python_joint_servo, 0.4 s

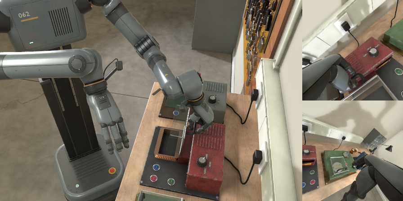R joints 89 35 -72 81 -120 76 -112, 616 56 355, 1 0 -100, 100 -1 1, 96, tips 17 -13 122, 29 106 123, 6 107 125, -18 107 121. L joints 24 32 -11 85 19 -94 62, 602 370 170, -20 -24 -95, -61 -73 31, 0, tips 16 -34 123, 24 -56 125, 6 -44 66, -13 -42 59. Torso joints 864. Camera 1128 -78 1008, -63 31 -71, 46 89 -1
right.servo_j([1.554, 0.613, -1.258, 1.406, -2.097, 1.325, -1.963])
right.gripper.move(0.096)
right.move_thumb(0.017, -0.013, 0.122)
right.move_index(0.029, 0.106, 0.123)
right.move_middle(0.006, 0.107, 0.125)
right.move_ring(-0.018, 0.107, 0.121)
left.servo_j([0.426, 0.558, -0.193, 1.489, 0.336, -1.646, 1.078])
left.gripper.move(0.000)
left.move_thumb(0.016, -0.034, 0.123)
left.move_index(0.024, -0.056, 0.125)
left.move_middle(0.006, -0.044, 0.066)
left.move_ring(-0.013, -0.042, 0.059)
torso.move(0.864)

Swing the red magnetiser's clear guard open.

left.servo_j([0.487, 0.588, -0.169, 1.470, 0.365, -1.695, 1.037])
left.gripper.move(0.015)
left.move_thumb(0.016, -0.022, 0.123)
left.move_index(0.025, -0.069, 0.124)
left.move_middle(0.006, -0.044, 0.071)
left.move_ring(-0.013, -0.041, 0.063)
